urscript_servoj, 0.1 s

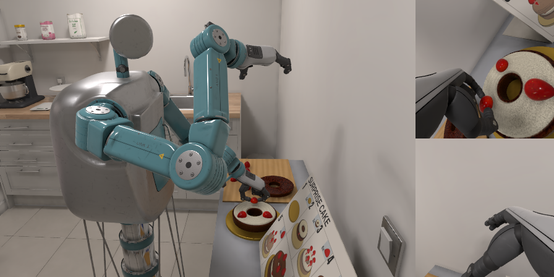R joints 80 31 -30 121 63 -87 86, 446 -57 560, 15 77 -62, 98 -4 20, 96, tips 15 -12 123, 21 106 124, 4 106 125. L joints 29 18 -58 105 -5 -90 50, 435 91 54, 3 20 -98, -100 7 -2, 12, tips 17 -27 107, 17 -65 108, 6 -44 65. Torso joints 442. Base. Camera 381 -948 716, -10 93 -37, 100 9 -4
servoj([1.3921, 0.5429, -0.5323, 2.1064, 1.1018, -1.5110, 1.5066]) # right
rq_move(0) # right
set_thumb([0.015, -0.012, 0.123]) # right
set_index([0.021, 0.106, 0.124]) # right
set_middle([0.004, 0.106, 0.125]) # right
servoj([0.5025, 0.3091, -1.0072, 1.8362, -0.0933, -1.5634, 0.8647]) # left
rq_move(222) # left
set_thumb([0.017, -0.027, 0.107]) # left
set_index([0.017, -0.065, 0.108]) # left
set_middle([0.006, -0.044, 0.065]) # left
set_torso([0.442])
set_base([0.000, 0.000, 0.0000])

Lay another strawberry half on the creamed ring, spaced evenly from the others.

servoj([1.3909, 0.5433, -0.5316, 2.1064, 1.1022, -1.5099, 1.5060]) # right
servoj([0.4946, 0.2974, -1.0163, 1.8021, -0.1087, -1.5365, 0.8753]) # left
rq_move(255) # left
set_thumb([0.018, -0.029, 0.105]) # left
set_index([0.018, -0.062, 0.106]) # left
set_middle([0.006, -0.044, 0.064]) # left
